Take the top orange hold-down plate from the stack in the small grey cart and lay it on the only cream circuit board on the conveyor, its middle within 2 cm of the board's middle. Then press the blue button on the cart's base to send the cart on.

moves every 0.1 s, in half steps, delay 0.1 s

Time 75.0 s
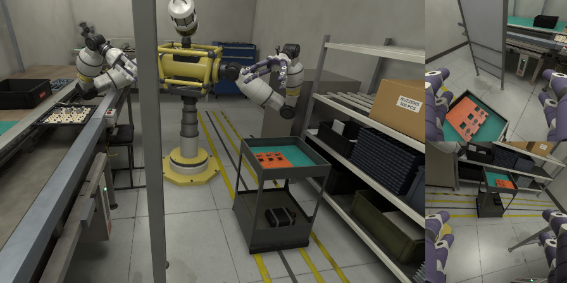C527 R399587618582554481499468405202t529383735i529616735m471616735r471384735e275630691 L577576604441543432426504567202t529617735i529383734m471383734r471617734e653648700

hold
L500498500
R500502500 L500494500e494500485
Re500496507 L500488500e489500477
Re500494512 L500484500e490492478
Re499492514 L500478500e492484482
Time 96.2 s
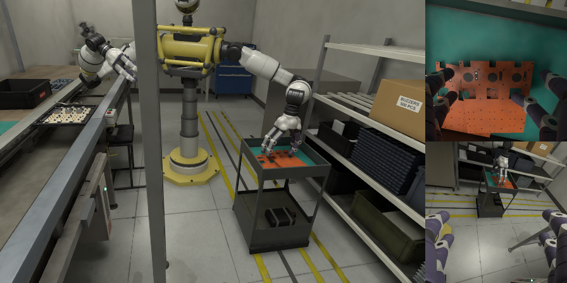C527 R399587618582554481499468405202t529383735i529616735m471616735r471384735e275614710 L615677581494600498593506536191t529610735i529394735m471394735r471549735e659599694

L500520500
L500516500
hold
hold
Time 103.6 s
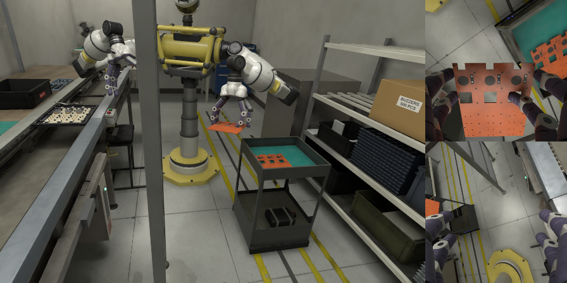C527 R387594594532585458409539510194t529390735i529609735m471609735r471391734e281589685 L533637585501598481592492462172t529594734i529397734m471398735r471541737e628607645

R507506489508530498500 L402484506495526499500e435496440
R506508490506530499500 L402482506493526500500e444480443
R506508487506530499500e515476478 L402480506493528500500e440478445
R507508489507530500500e507462480 L404482505496526500500e442472448
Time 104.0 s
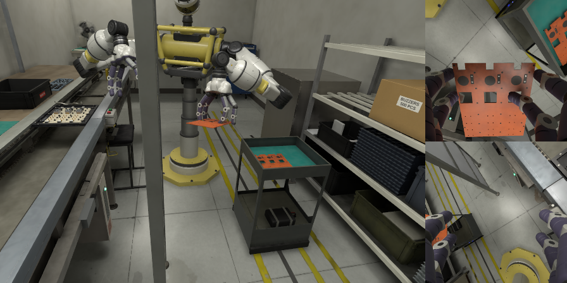C527 R388596591523588458415539535194t529390735i529609735m471609735r471391734e286587679 L511633585500597476582486445172t529594734i529397734m471398735r471541737e612607630

R505506488506530499500e510466481 L401482504496526500500e452446445
R505508488506530499500e508466482 L402482506494528501500e461422444
R506508490506528499500e506456483 L403482508494528501500e464412447
R507506489506530499500e504450484 L402480506496528500500e458406448
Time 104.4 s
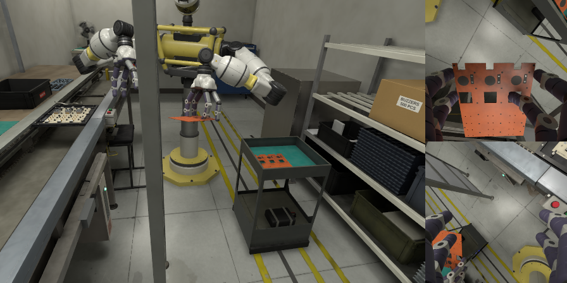C527 R389598588513590459426537556194t529390735i529609735m471609735r471391734e288579674 L489630586499596471569480431172t529594734i529397734m471398735r471541737e598596616

R505508488503530498500e505448485 L401480504497528502500e455400454
R505508488503530498500e505450485 L402480506497528502500e452408461
R506508490503530498500e512458484 L405480507495526503500e449416467
R507508489505528497500e518470480 L405482507495526503500e444438475
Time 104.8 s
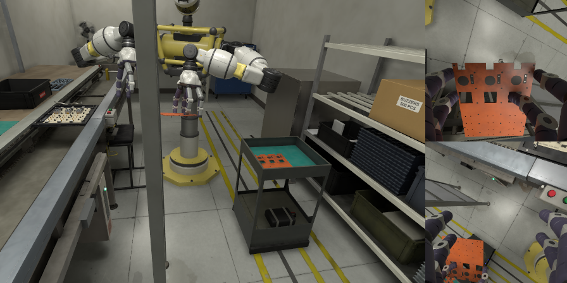C527 R390600585504592461443534574194t529390735i529609735m471609735r471391734e291568670 L467626587497594467552473419172t529594734i529397734m471398735r471541737e584574604

R505508488504528500500e519466482 L404480505497528502500e437464479
R505510488504530500500e516458484 L402482506497528502500
R507508489503528498500e515452487 L408484505494524501500
R505506493502522499500e512462489 L435486503495518503500
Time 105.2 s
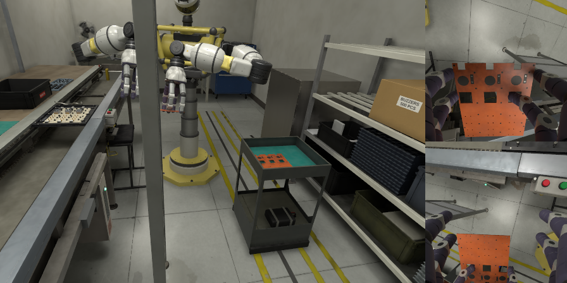C527 R391603583495593465463531587194t529390735i529609735m471609735r471391734e295560665 L446622588493593465534470411172t529594734i529397734m471398735r471541737e566564598

R501502495500514500500e508476493 L462492501498512504500
L487502501
hold
L502500503
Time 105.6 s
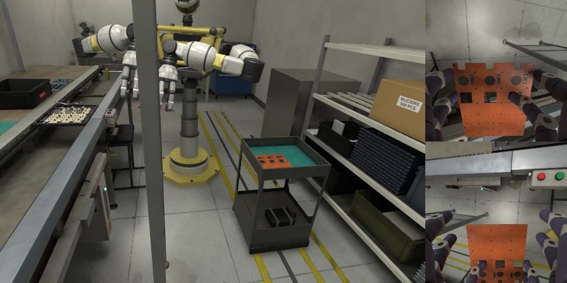C527 R391604581491594467474530592194t529390735i529609735m471609735r471390734e298554663 L436620588490593464525467409172t529594734i529397734m471398735r471541737e558562597

hold
R500502500
L500498500499500503500
hold
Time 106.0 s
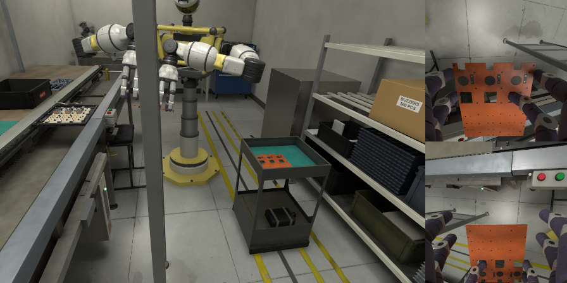C527 R391604582491594466473530591194t529390735i529609735m471609735r471390734e297554664 L436620588489593464526467409172t529594734i529397734m471398735r471541737e559563597

R501500502 L500500500
hold
hold
hold
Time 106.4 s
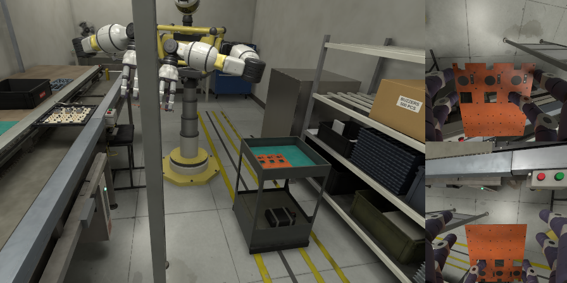C527 R391603582492594466473530591194t529390735i529609735m471609735r471390734e297554664 L436620588488592463526467409172t529594734i529397734m471398735r471541737e559563597

R518518499502500499500
R538536499
R547546498
R545544497
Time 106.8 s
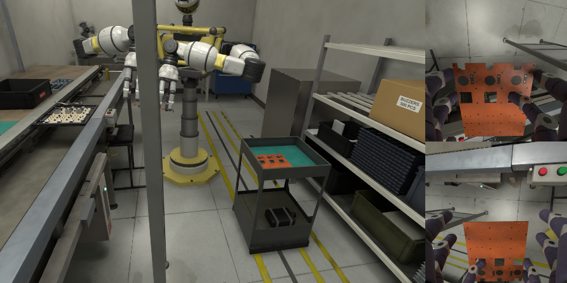C527 R395607582492594467473530592194t529390735i529609735m471609735r471390734e300556662 L436620588488592463526467409172t529594734i529397734m471398735r471541737e559563597

R534532499
R521520500
R510508501
hold
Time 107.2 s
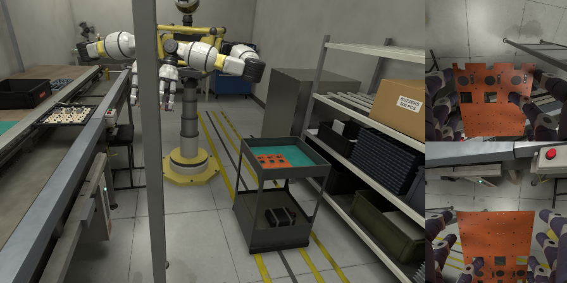C527 R403615582491594467473529592194t529390735i529609735m471609735r471390734e306559658 L436620588488592463526467409172t529594734i529397734m471398735r471541737e559563597

R498500501
hold
hold
hold
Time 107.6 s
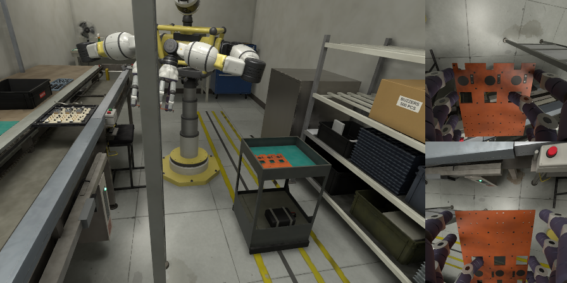C527 R403615582492594467473530592194t529390735i529609735m471609735r471390734e305560659 L436620588488592463526467409172t529594734i529397734m471398735r471541737e560563597

R499500498
hold
R499500498
hold
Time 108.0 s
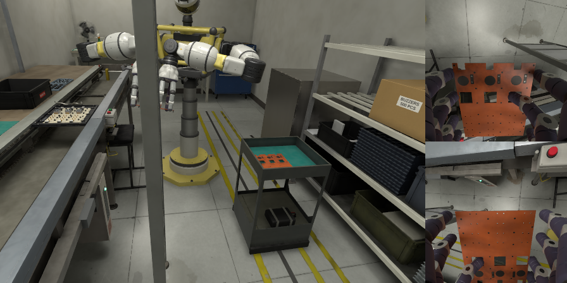C527 R403615582492594467473530592194t529390735i529609735m471609735r471390734e305560659 L436620588488592463526467409172t529594734i529397734m471398735r471541737e560563597

hold
Rt500507500i500495500m500495500r500506500
R499502498t500513500i500489500m500489500r500512500
Ri500489500m500489500r500512500
Rt500506500i500496500m500496500r500505500
Rt500495501i500498501m500498501r500503501
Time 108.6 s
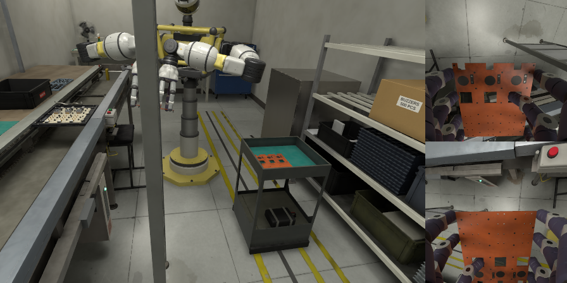C527 R403615581492594467473530592174t529401735i529600735m471600735r471401734e305560659 L436620588488592463526467409172t529594734i529397734m471398735r471541737e559563597

Rt500502502i500487503m500487503r500513503
Rt500510502i500477503m500477503r500524503
Rt500514502i500475503m500474503r500528503
hold
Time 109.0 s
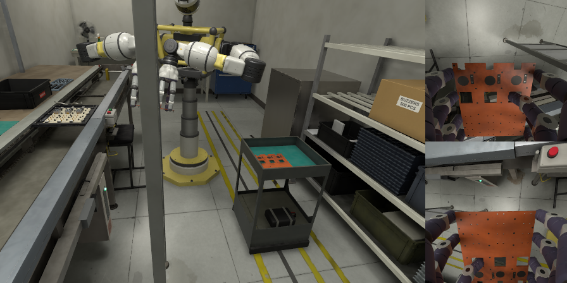C527 R403615581492594467473530592171t529401736i529597736m471597736r471401735e305560659 L436620588488592463526467409172t529594734i529397734m471398735r471541737e559563597

hold
Lt500500502i500499501m500499501r500505500
Lt500496503i500502502m500502502r500507500
Lt500494504i500504503m500503503r500509500
Lt500496503i500503502m500502502r500502500
Lt500500502i500500502m500499501r500497500
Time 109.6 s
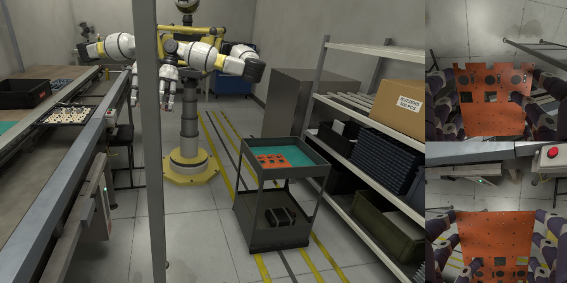C527 R403615581492594467473530592171t529401736i529597736m471597736r471401735e305560659 L436620588488592463526467409172t529594737i529396735m471397737r471548737e560563597

Lt500507499i500496500m500495499r500494500
hold
L500500500502500499500t500516496i500494498m500495498r500499500
Lt500510498r500502499
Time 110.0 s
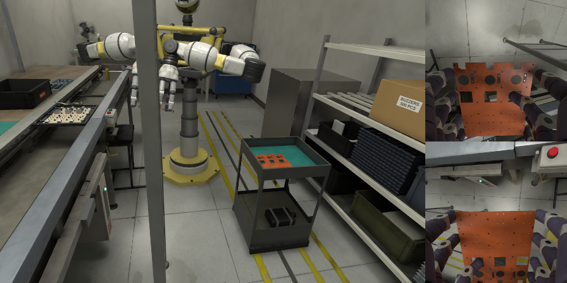C527 R403615581492594467473530592171t529401736i529597736m471597736r471401735e306560659 L436620588488592463526467409182t529601736i529393736m471393736r471543737e560563597

Lt500507499
Lt500504500m500498500
Lt500504500i500499500m500498500r500501499
L500498500t500504499
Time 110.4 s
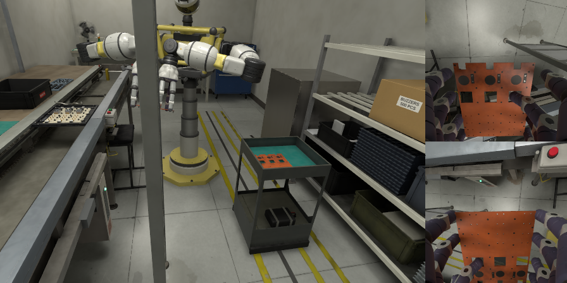C527 R403615581492594467473530592171t529401736i529597736m471597736r471401735e305560659 L436620588489593464526468409198t529613735i529389734m471389735r471545736e559563597

L502480508t500504499r500501498
L507456517t500502500r500501499
L523436528
R498498501 L544436532e527456503
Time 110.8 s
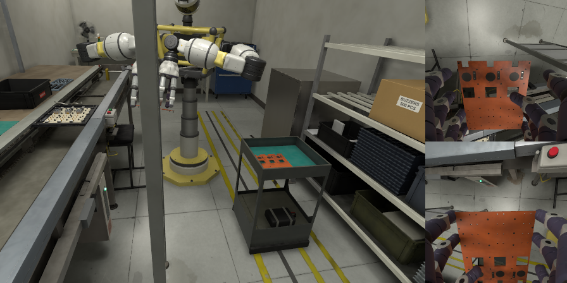C527 R403615581492594467473530592171t529401736i529597736m471597736r471401735e305560659 L437613591488592464526468409202t529617734i529388734m471388735r471546735e559560597

R487496498500498500500 L566456531t500499500e561438509
R474492494500496500500 L587480530m500500499e585450515
R458486492500494500500e468492521 L592504527502502496500t500499500
R447484489503492501500 L589526522507504492500
